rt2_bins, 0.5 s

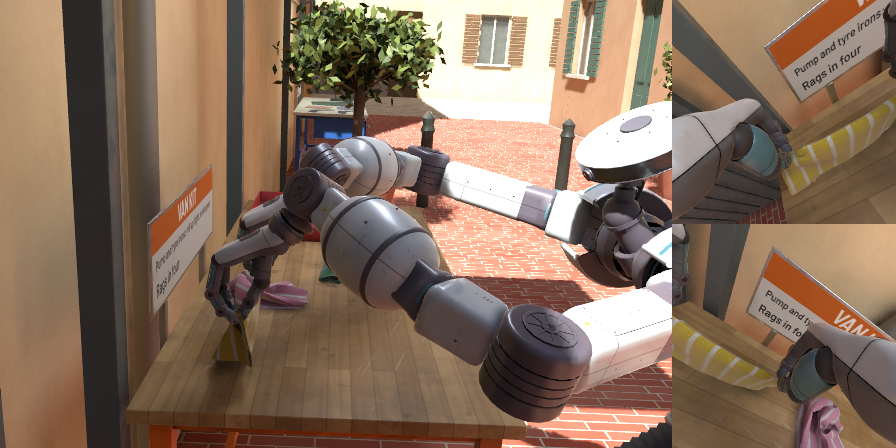R 897 -73 996, 6 0 -100, 100 -3 6, 0, tips 22 54 150, 29 69 153, 6 67 152. L 908 170 998, 6 1 -100, -100 3 -6, 0, tips 22 -52 151, 30 -70 154, 6 -68 153. Base. Camera 758 1289 1459, -1 -97 -26, -100 0 4

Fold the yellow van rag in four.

0 133 124 156 127 125 131 255 127 123 130 128 130 129 128 128 129 130 125 156 128 124 131 255 128 128 128 128 128 128 128 128 128 128 128 128
